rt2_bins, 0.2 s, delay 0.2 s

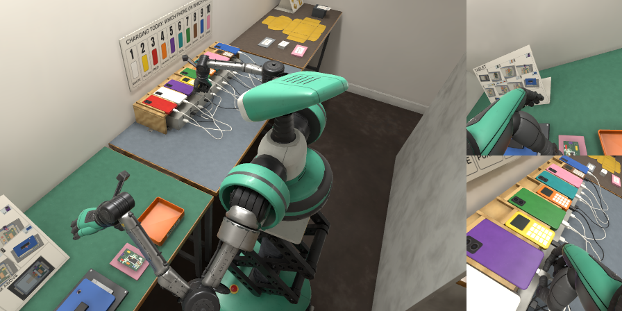R 636 -417 116, 22 35 -91, 6 -93 -35, 2, tips 18 35 106, 19 58 108, 6 45 62, -10 43 56, -22 42 51. L 436 428 203, 7 -16 -98, -91 -42 0, 96, tips 15 12 123, 21 -106 124, 4 -106 125, -13 -107 122, -28 -104 102. Base. Camera -83 686 1014, 28 -64 -72, -89 -45 6

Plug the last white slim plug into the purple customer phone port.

0 128 128 128 128 128 128 255 128 130 126 129 125 126 128 128 128 128 128 128 128 128 128 128 128 128 128 128 128 0 128 128 128 128 128 128 128 128 128 128 128 128 128 128 128 128 128 128
